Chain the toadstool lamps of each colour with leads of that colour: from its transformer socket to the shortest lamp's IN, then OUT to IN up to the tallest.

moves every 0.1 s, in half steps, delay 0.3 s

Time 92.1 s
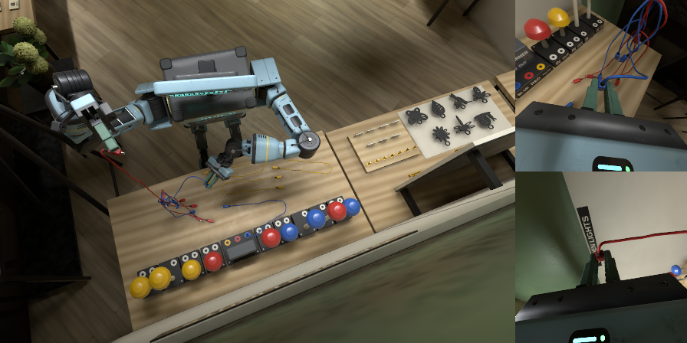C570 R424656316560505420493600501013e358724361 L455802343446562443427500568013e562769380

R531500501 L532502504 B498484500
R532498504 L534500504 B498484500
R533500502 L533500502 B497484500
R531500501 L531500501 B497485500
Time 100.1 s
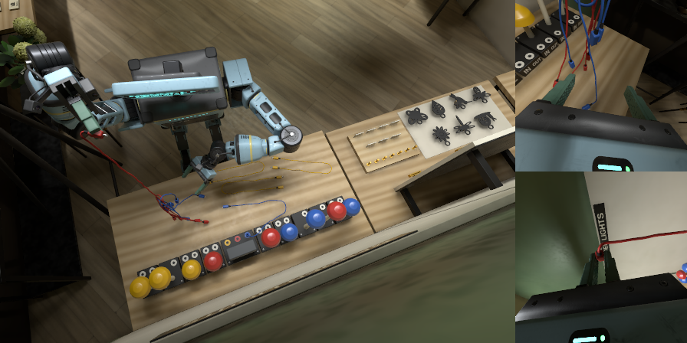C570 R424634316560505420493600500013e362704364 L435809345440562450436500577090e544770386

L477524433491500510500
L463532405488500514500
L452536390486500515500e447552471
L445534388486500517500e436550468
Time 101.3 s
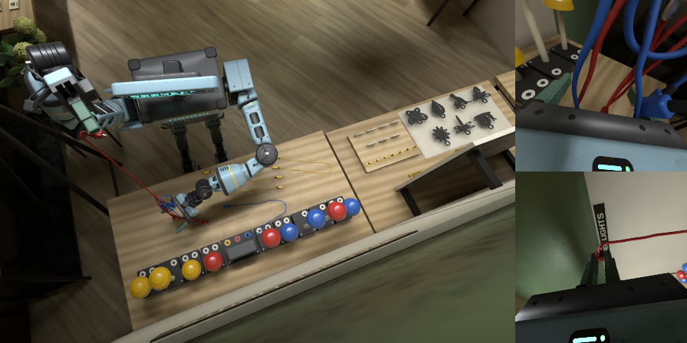C570 R424634316560505420493600500013e362704364 L414820305430541441436500577096e520787374

L500500500500500500460
L500500500500500500490
L500500500500500500490
L500500500500500500490
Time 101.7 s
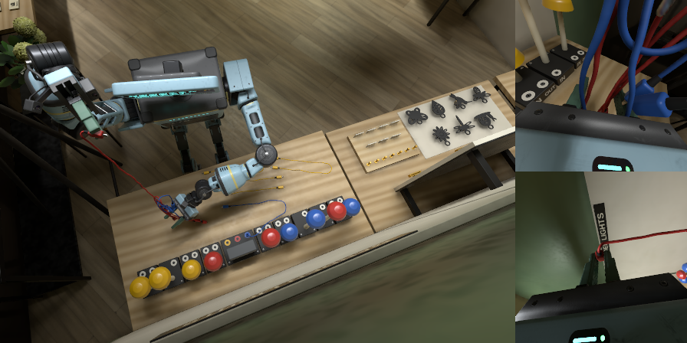C570 R424634316560505420493600500013e362704364 L413820305430541441436500577038e520787374

L500500500500500500490
L500500500500500500490
L500500500500500500490
L500500500500500500490
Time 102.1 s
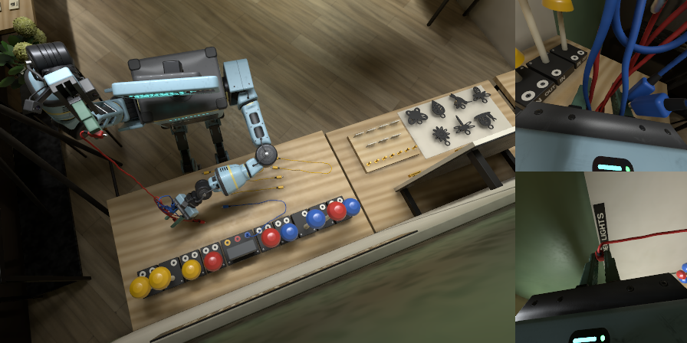C570 R424634316560505420493600500013e362704364 L413820305430541441436500577035e520787374

L500500500500500500490
L500500500500500500490
L500500502500500500492
L500500502500500500493
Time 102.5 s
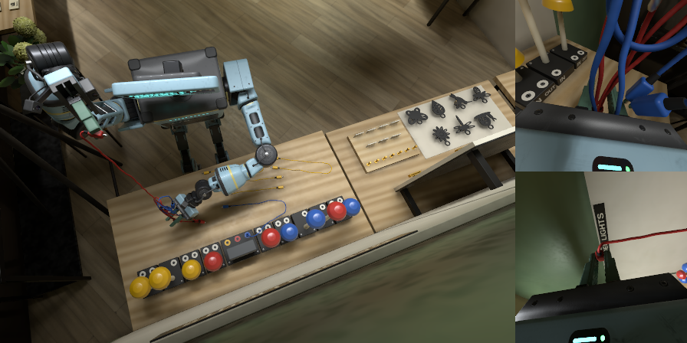C570 R424634316560505420493600500013e362704364 L413820305430541441436500577017e520787374

hold
hold
hold
hold
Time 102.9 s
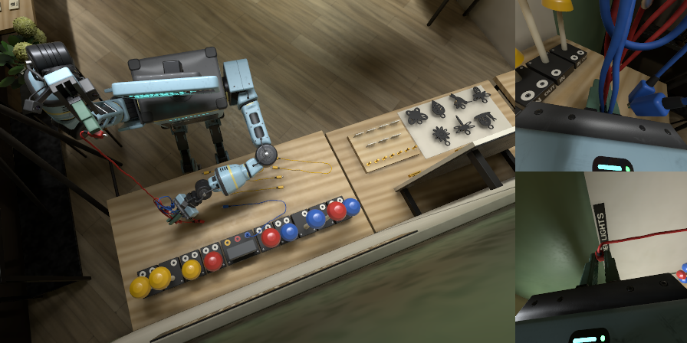C570 R424634316560505420493600500013e362704364 L413820305430541441436500577006e520787374

hold
hold
hold
hold
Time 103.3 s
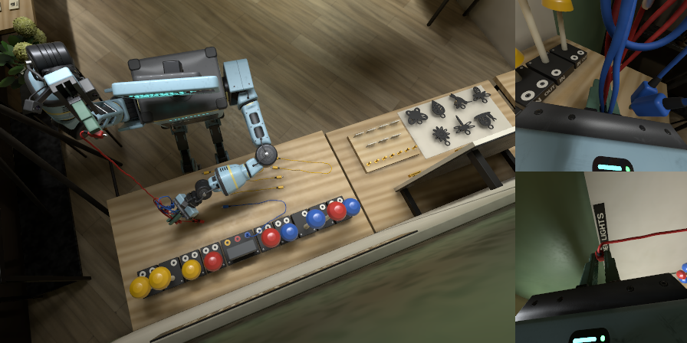C570 R424634316560505420493600500013e362704364 L413820305430541441436500577006e520787374

hold
hold
hold
hold
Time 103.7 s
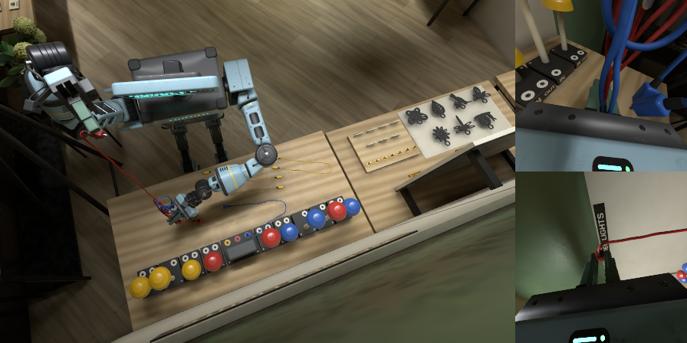C570 R424634316560505420493600500013e362704364 L413820305430541441436500577006e520787374

hold
hold
hold
hold
hold
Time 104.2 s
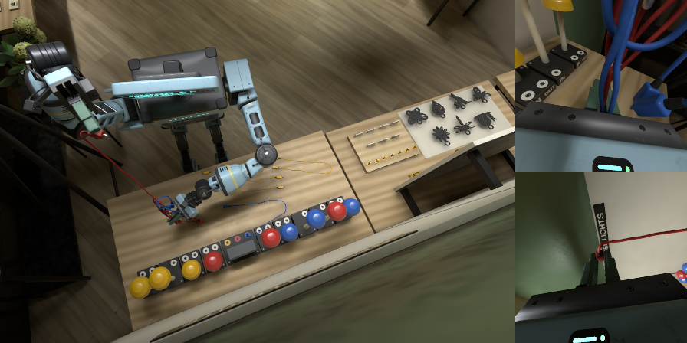C570 R424634316560505420493600500013e362704364 L413820305430541441436500577006e520787374

hold
hold
hold
hold
hold
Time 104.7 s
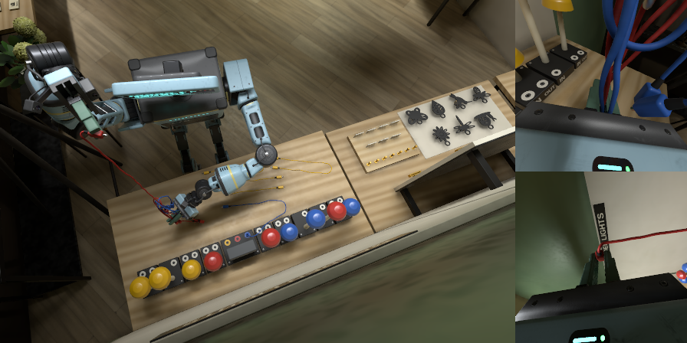C570 R424634316560505420493600500013e362704364 L413820305430541441436500577006e520787374

hold
hold
hold
hold
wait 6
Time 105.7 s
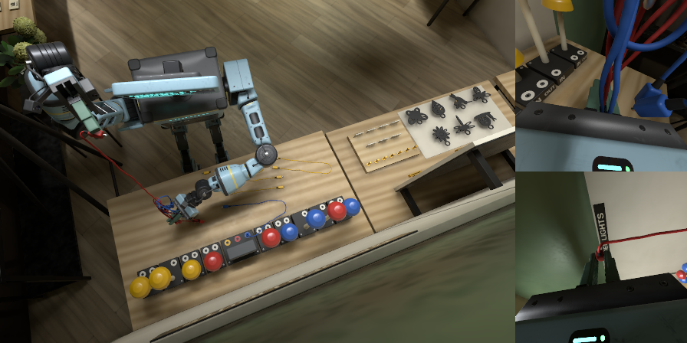C570 R424634316560505420493600500013e362704364 L413820305430541441436500577006e520787374

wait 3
L500502500
L500508500500500498500
L500512500503500497500
L500512498
L500510498
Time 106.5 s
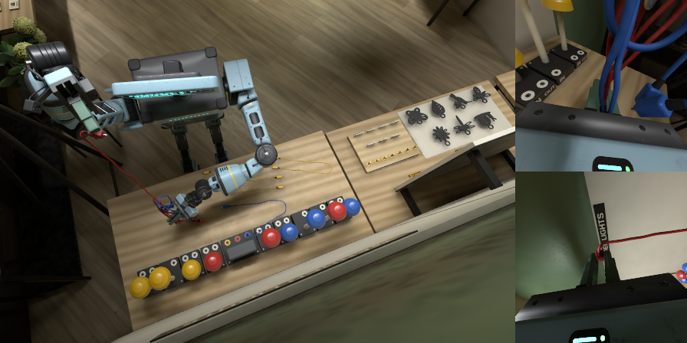C570 R424634316560505420493600500013e362704364 L413820305430541441436500577006e520787374

L502512500502500499500
L502512500
L500512500500498498500
L500514502500500498500
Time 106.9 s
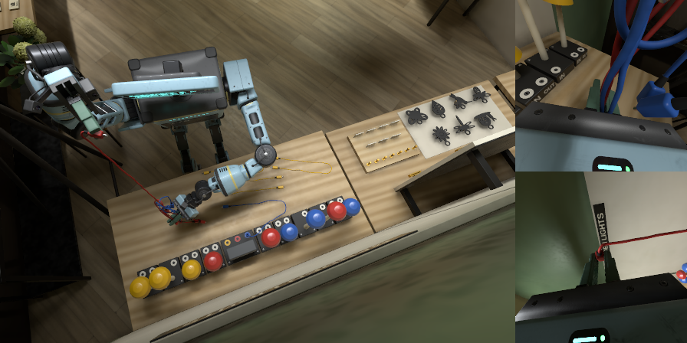C570 R424634316560505420493600501013e362704364 L413822305431542442436500577006e519787374

L500512500502500499500
L500512498
L500514500501500496500
L500514502
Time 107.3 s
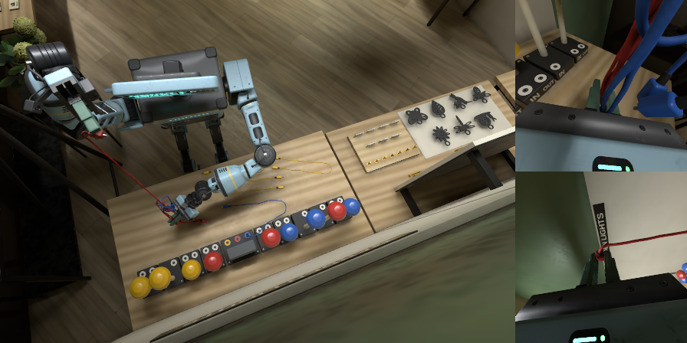C570 R424634316560505420493600501013e362704364 L413825305431544442436500577006e518788374

L500514500502500499500
L500516500502500499500
L500516498
L500516500502500499500
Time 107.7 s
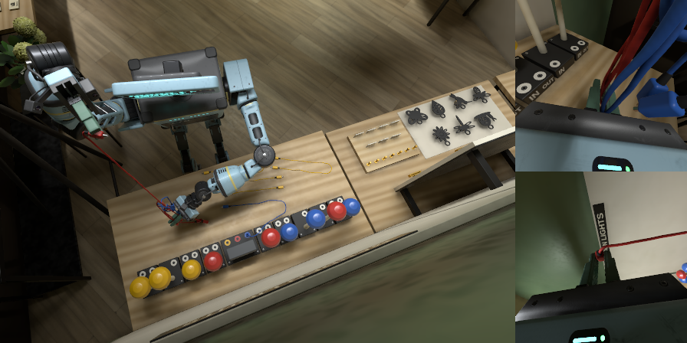C570 R424635316560505420493600501013e362704364 L413827305432546443436500577006e518788373

L500516500503500497500
L500514500
L500512500500500498500
L502514500
